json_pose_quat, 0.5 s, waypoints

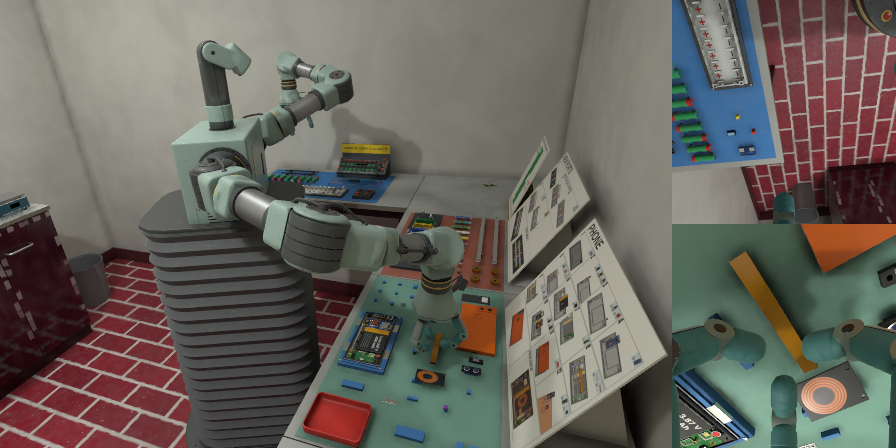R 484 -384 831, 0 1 -100, 13 -99 -1, 27, tips 0 -21 133, 19 10 133, -19 11 133. L 164 587 1123, 0 0 -100, 0 -100 0, 142, tips 0 82 147, 71 -41 147, -71 -41 147. Base. Camera 281 -1075 1450, 1 91 -42, 100 -4 -6
{"right": {"position": [0.484, -0.384, 0.831], "rotation": [0.004, -0.998, -0.063, 0.001], "gripper": 0.027, "thumb": [0.000, -0.021, 0.133], "index": [0.019, 0.010, 0.133], "middle": [-0.019, 0.011, 0.133]}, "left": {"position": [0.164, 0.587, 1.123], "rotation": [0.001, 1.000, 0.000, -0.001], "gripper": 0.142, "thumb": [0.000, 0.082, 0.147], "index": [0.071, -0.041, 0.147], "middle": [-0.071, -0.041, 0.147]}, "base": [0.000, 0.000, 0.000]}

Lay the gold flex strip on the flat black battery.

{"right": {"position": [0.485, -0.384, 0.811], "rotation": [0.003, -0.998, -0.059, 0.001], "index": [0.018, 0.011, 0.133]}, "left": {"position": [0.164, 0.588, 1.122]}}
